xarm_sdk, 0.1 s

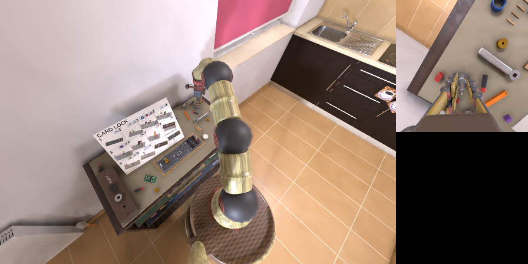R 729 -235 42, 0 1 -100, -76 65 1, 21. Base. Camera 43 154 901, 47 -26 -85, -49 -87 0
arm.set_servo_cartesian([729.0, -234.9, 42.1, 179.7, 0.4, -130.7])
arm.set_gripper_position(136)
base.move(0.0, 0.0, 0.0)

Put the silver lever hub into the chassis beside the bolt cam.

arm.set_servo_cartesian([716.5, -223.7, 60.1, 180.1, 0.4, -124.2])
arm.set_gripper_position(77)
base.move(0.0, 0.1, 0.0)
